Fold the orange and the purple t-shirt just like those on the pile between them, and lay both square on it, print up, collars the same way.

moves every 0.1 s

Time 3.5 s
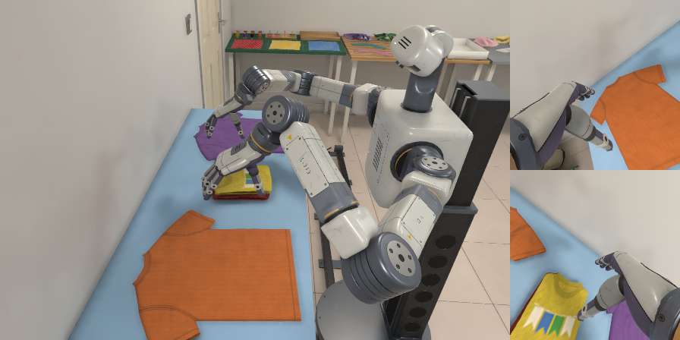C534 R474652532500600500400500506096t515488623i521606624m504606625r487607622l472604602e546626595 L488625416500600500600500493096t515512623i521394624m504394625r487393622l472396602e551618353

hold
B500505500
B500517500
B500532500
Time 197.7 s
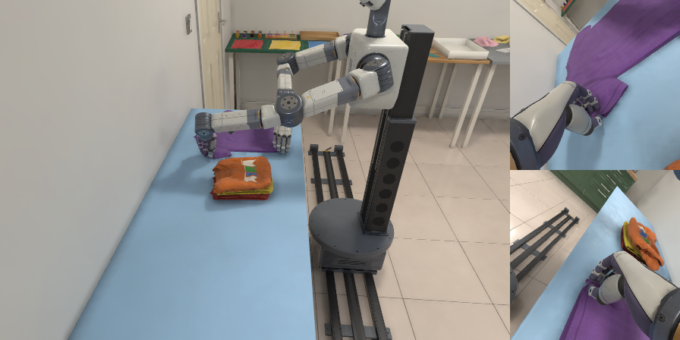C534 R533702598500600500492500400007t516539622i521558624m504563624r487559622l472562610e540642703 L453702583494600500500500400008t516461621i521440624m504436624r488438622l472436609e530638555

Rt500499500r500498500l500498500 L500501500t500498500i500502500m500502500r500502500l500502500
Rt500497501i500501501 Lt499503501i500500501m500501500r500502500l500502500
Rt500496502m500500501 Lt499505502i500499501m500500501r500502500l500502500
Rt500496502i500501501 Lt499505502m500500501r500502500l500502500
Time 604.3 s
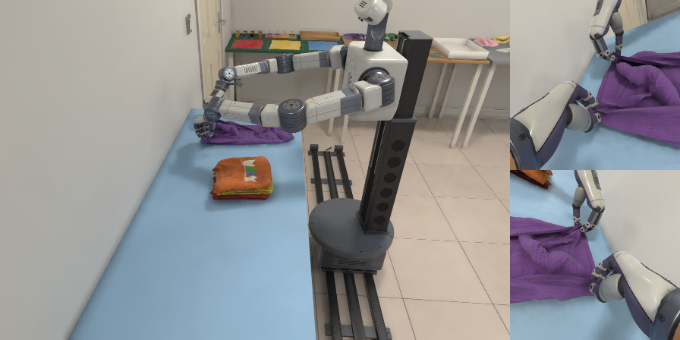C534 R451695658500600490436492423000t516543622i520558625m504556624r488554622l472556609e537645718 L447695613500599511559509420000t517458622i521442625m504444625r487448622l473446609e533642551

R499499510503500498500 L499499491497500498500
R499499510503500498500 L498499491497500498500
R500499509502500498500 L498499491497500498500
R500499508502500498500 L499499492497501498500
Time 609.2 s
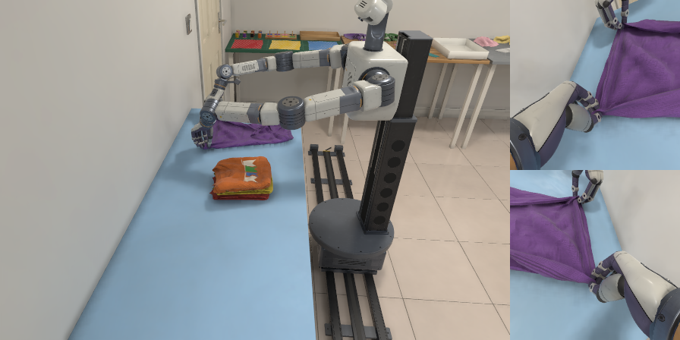C534 R452698670509600502436507423000t516543622i520558625m504556624r488554622l472556609e537643718 L447699600509600498562493422000t517458622i521442625m504444625r487448622l473446609e532640553

R498496498 L499497503
R498494494498500501500 L498493505502500501500
R497491491497500502500 L498491509503500502500e499495499
R496490489497500503500 L497490511503499502500
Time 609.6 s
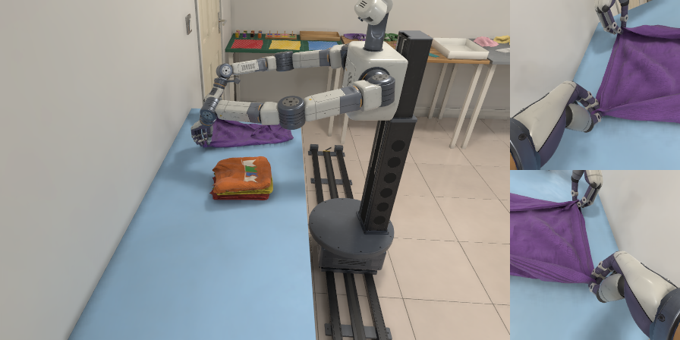C534 R451696668508600499436504423000t516543622i520558625m504556624r488554622l472556609e537643718 L447696602507600501562496422000t517458622i521442625m504444625r487448622l473446609e532639553

R495490488497501502500 L497490513503499502500
R495492486498502501500 L496492515502499502500
R494495485499502501500 L496495516501498501500
R494498484500502501500 L497497517
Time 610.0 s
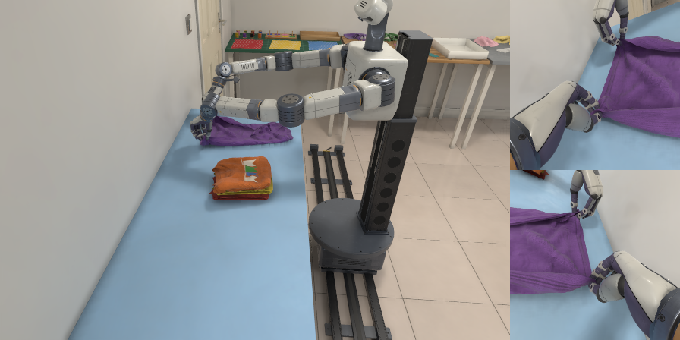C534 R449693663505600496435500424000t516543622i520558625m504556624r488554622l472556609e535642715 L445693608505600504564500423000t517458622i521442625m504444625r487448622l473446609e531638555

R495499483 L497499518500498500500
R496502484500502500500 L497502516
R496505485 L498505516500499501500
R497507487500502500500 L499507513500498501500
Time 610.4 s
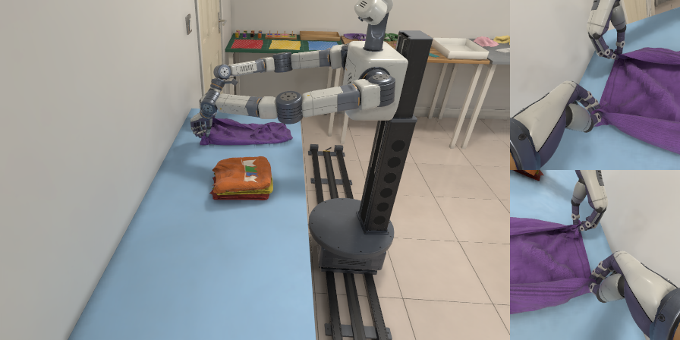C534 R447694656505600496433500426000t516543622i520558625m504556624r488554622l472556609e533642710 L444694615505600504565500424000t516458622i521442625m504444625r487448622l473446609e530638561

R498508487 L499508512
R498507491 L499508509500499500500
R498507493500501500500 L499506508500499500500
R499505496 L499505505500499500500
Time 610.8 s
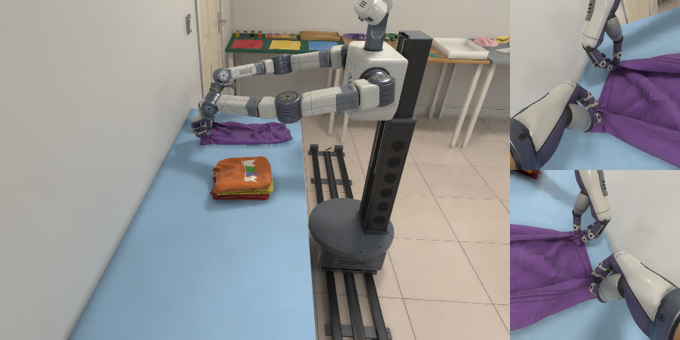C534 R446696652505600496432500427000t516543622i520558625m504556624r488554622l472556609e533643706 L444697619504600504567500425000t516458622i521442625m504444625r487448622l473446609e530639565

R500504497500501500500 L500503503500499500500
L500502501
hold
hold
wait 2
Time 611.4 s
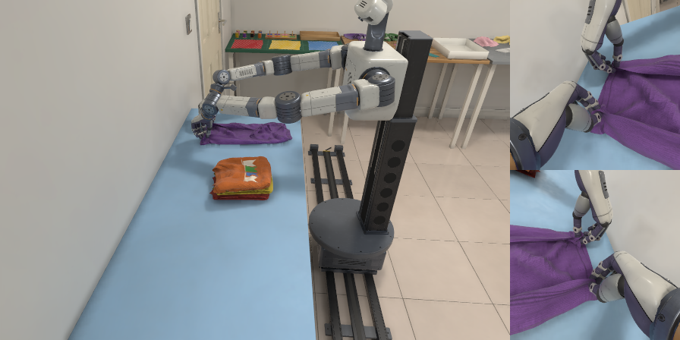C534 R446697651505600496431500428000t516543622i520558625m504556624r488554622l472556609e533644706 L444698620504600504567500426000t516458622i521442625m504444625r487448622l473446609e530640566

R499501499500502500500e499495501 L500501501500499500500
R499502498500503500500e500497501 L500502502500497500500
R499503497500504500500 L500504503500496500500
R500504497500505500500 L499504504500496500500
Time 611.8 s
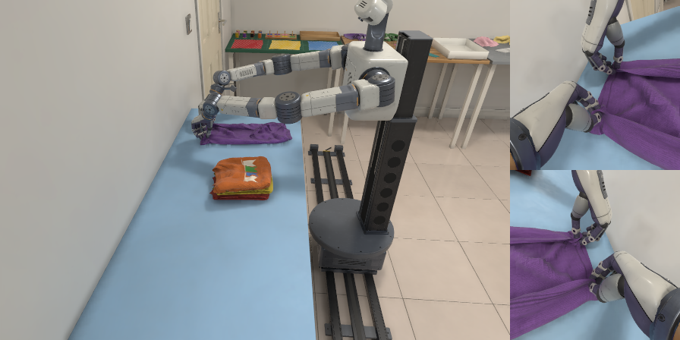C534 R446698651505600496428500430000t516543622i520558625m504556624r488554622l472556609e532643706 L444698620504600504570500428000t516458622i521442625m504444625r487448622l473446609e530640566

R500504497500505500500 L500504504500497500500
Rt501509497 L500503502500498500500
R499501499500502500500t500505498i500495498m500499500r500502500l500501500 Lt500494498i500507498m500502499r500498500l499498500
Rt500496501i500499500m500502501r500505500l500505500 L499500500t499502500i500502499m500499500r500494500l499494500
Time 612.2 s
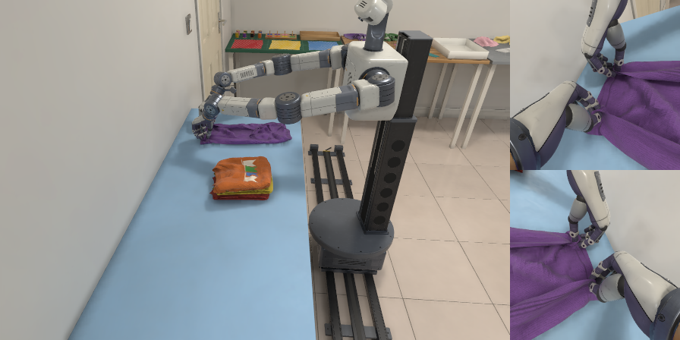C534 R446699650504600495425500433000t516543622i520558625m504556624r488554622l472556609e533643706 L444700621504600504572500430000t516458622i521442625m504444625r487448622l473446609e531641566

Rt499490502i501503500m500504501r500507500l500506500 Lt499508502i500498500m500496501r500492500l500493500
Rt499489503m500505501l500506500 Lt499509502i500497500m500496500l500494500
Rt499493502m500503501r500503500 Lt499508501l500496500
Rt500494501i500504501m500504501r500504500l500505500 L500500500500499500500t500506501i500496500m500496500r500496500l500495500
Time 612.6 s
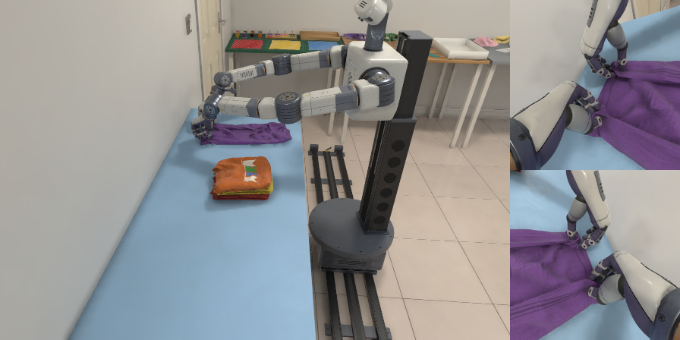C534 R445699650504600495425500434013t515533624i521560625m504561625r488561622l472563609e532643706 L443699621504600504572500431012t515467624i521440625m504439625r487440622l472438609e530641566

Rt500497500m500503500 Lt500503500
R500499500500502500500t500495500i500505500m500505500r500505500l500505500 L500499500500498500500t500504500i500495500m500496500r500495500l500495500
R500498500500504500500 L500497500500497500500
R500496501500505500500t500496500i500504500m500504500r500504500l500504500 L500495500500495500500t500505500i500495500m500495500r500495500l500495500
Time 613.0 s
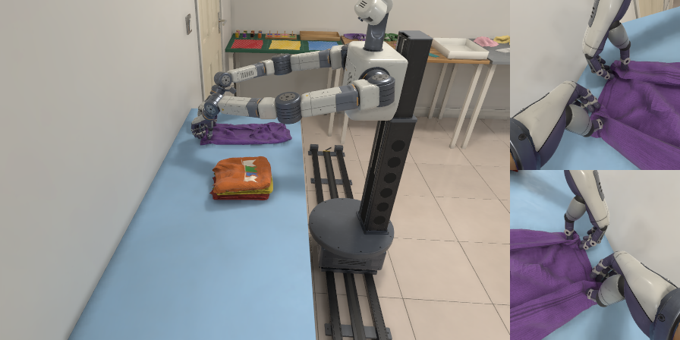C534 R445699649504600495423500436023t515528625i521565625m504566626r488566622l472568609e533643707 L443699621504600504574500433021t515471624i521435625m504435625r487435622l472432609e530640565

R500493501499506499500t500497500i500503500m500503500r500503500 L500493500501494499500i500497500e499492494
R500491500499508498500t500495500i500505500m500504500r500505500l500505500 L500492499502493498500t500505500i500495500m500495500r500495500l500495500e498491495
R499491500498510497500m500504500r500504500 L499492499502493497500t500504500r500496500
R499493500498511497500t500495500i500504500m500504500r500504500l501504500 L499493500502492497500t500505500i500495500m500495500r500495500l500495500
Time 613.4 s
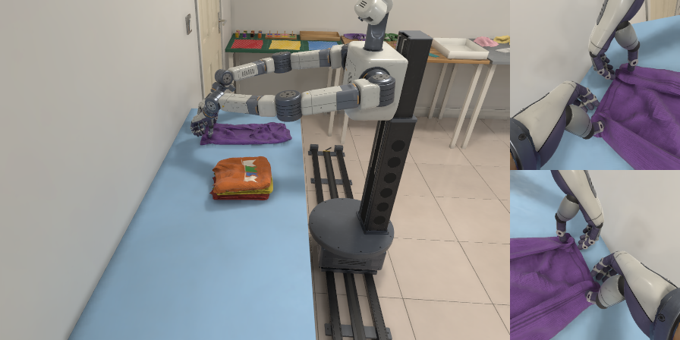C534 R445696650506600493416501445032t515524624i521570625m504570626r488571622l472573609e533641708 L443696621506600507580499440032t515476624i521429625m504430625r487429622l472427609e530637563

R499496500498511497500t500495500i500504500m500504500r500504500l501504500 L499495500502492497500t500505500i500496500m500496500r500496500l500496500
R499498500498510497500t500495500i500505500m500504500r500505500l500505500 L499497500502492497500t500505500i500495500m500495500r500495500l500495500
R499499500498510497500t500496500i500504500m500504500r500504500l500504500 L499499499502492497500t500504500m500496500
R499499499498509497500t501496500i500504500m500504500r500504500l500504500 L499500500502493497500t500504500i500496500m500496500r500496500l500496500
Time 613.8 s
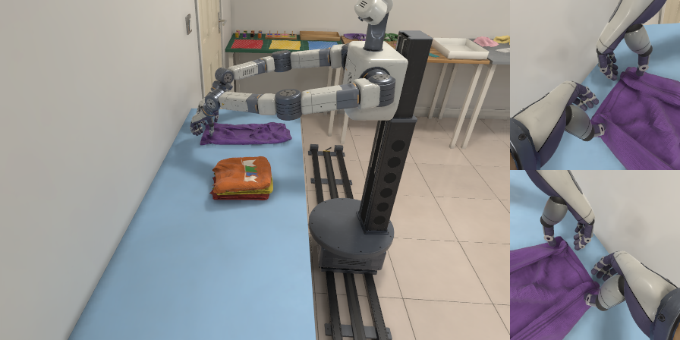C534 R445694650509599489409503458043t514518624i521576625m504576626r487576622l472578610e532640708 L443695621509599511586497450043t515482624i521424625m504424625r487423622l472421609e530636563

R499500499498507498500 L499500500502494498500i500498500
R500500500499505499500t500498500 L500500500501496499500
L500500500500498499500
hold
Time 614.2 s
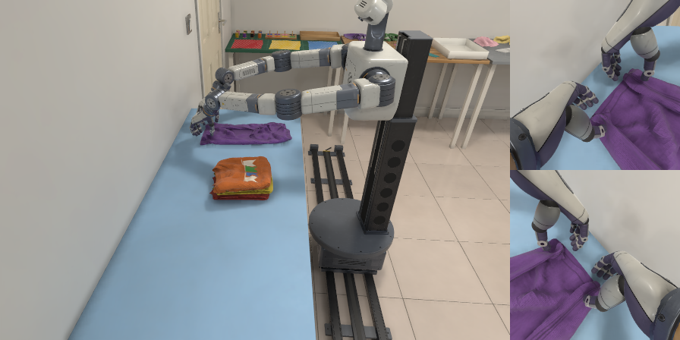C534 R445694649510599486406505465048t515515625i521578625m504578626r487579622l473581610e532639709 L443695621511599513589496455048t515484624i521422625m504421625r487421622l472419609e530636563

hold
hold
R498503500t500499500i500501500m500501500r500501500l500501500 L498503499t500501500i500499500m500499500r500499500l501499500
R496507501m500502500r500502500 L496506498t500502500i500498500
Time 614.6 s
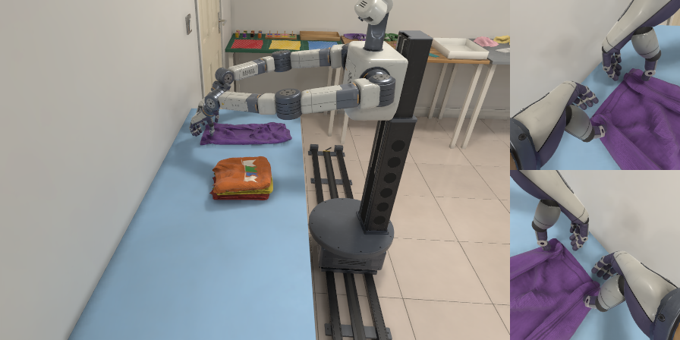C534 R445695649510599487406505465048t515515625i521578625m504578626r487579622l473581610e532640708 L443695621511599513589496455048t515485624i521422625m504421625r487421622l472419609e530636564

R496510501t500499500l500501500 L496509498m500499500r500499500l500499500
R496510501 L497510499
R498509500 L499510500
R500509500 L500509500
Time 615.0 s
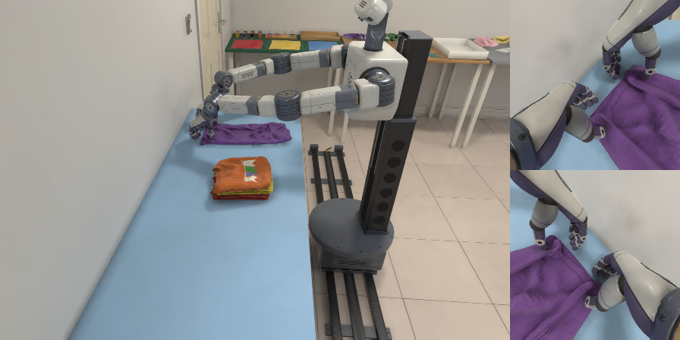C534 R443699650510599486406505465050t515514625i521579625m504580626r487581622l473582610e532642706 L442699621511599513589496455051t515486624i521420625m504420625r487420622l472418609e530638567

R501508500 L499507500
R500507500 L499506500
R499505500 L500505500
R500503500 L500504500
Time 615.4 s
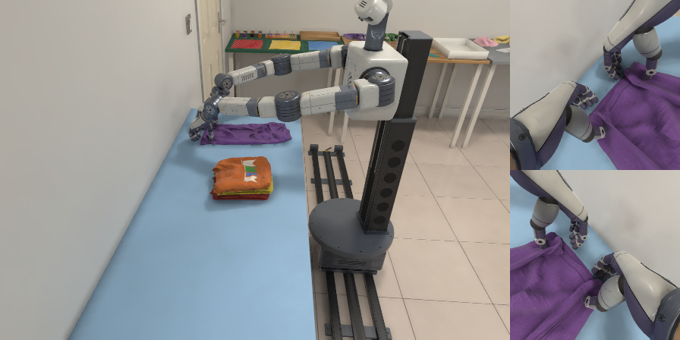C534 R443701650510599486406505465050t515514625i521579625m504580625r487581622l473582610e532643705 L441701621511599513589496455051t515486624i521420625m504421625r487420622l472418609e530640568

hold
R500502500
Rt500499500
R499502500500500499500 Lt501500500
Lm500499501
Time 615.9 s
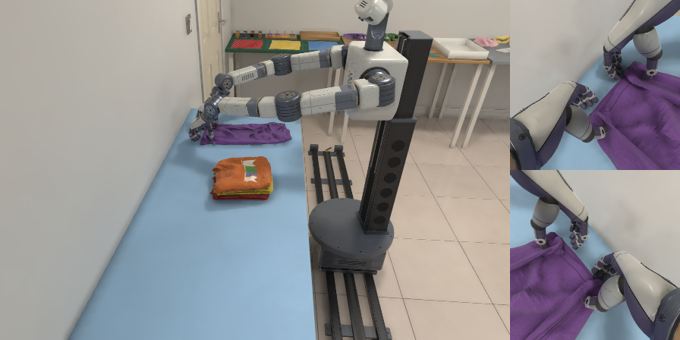C534 R443701650510599486406504465050t515514624i521579625m504580625r487581622l473582610e532643705 L441701621511599513589496455051t515486624i521420625m504421625r487420622l472418609e530640569

R500502500
Rt500503500i499498500m500499500r500493500l500494500 L501503500t500496500i500502500m500500501r500506500l500506500
R501502501500500500500t501508499i499496500m500498500e500497503 Lt500492500i500504500m500501500
R502502501t501513498i500494499m500496499 L502503499t500487499i500507500m500503500
